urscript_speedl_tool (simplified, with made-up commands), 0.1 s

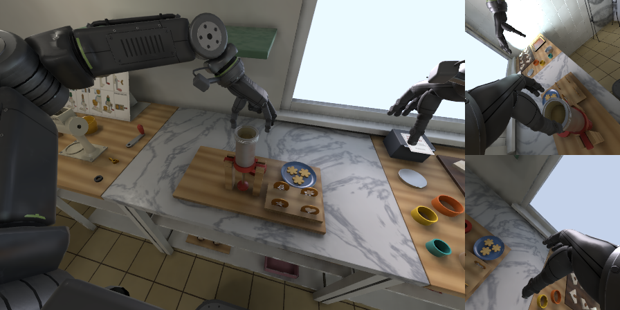R 344 219 300, 0 100 0, 25 0 97, 81, tips 13 -10 103, 18 89 104, 3 90 105, -11 90 102, -24 88 86. L 45 266 361, 0 100 3, -99 0 16, 68, tips 18 1 105, 19 -80 105, 4 -80 105, -8 -34 49, -18 -34 44. Base. Head 14 46. Camera 1359, 0 72 70, 100 0 0

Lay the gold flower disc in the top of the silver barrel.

right: speedl(in_tool([0.000, 0.000, 0.000, 0.00, 0.00, 0.00]), a=5)
right: rq_move(0)
right: set_thumb([0.000, 0.000, 0.000])
right: set_index([0.000, 0.000, 0.000])
right: set_middle([0.000, 0.000, 0.000])
right: set_ring([0.000, 0.000, 0.000])
right: set_little([0.000, 0.000, 0.000])
left: speedl(in_tool([0.030, -0.234, 0.028, -0.14, -0.66, 0.16]), a=5)
left: rq_move(17)
left: set_thumb([0.001, -0.015, 0.000])
left: set_index([0.000, 0.013, 0.001])
left: set_middle([0.000, 0.000, 0.000])
left: set_ring([0.000, 0.000, 0.000])
left: set_little([0.000, 0.000, 0.000])
set_base([0.000, 0.000, 0.00])
set_head([0.00, 0.00])
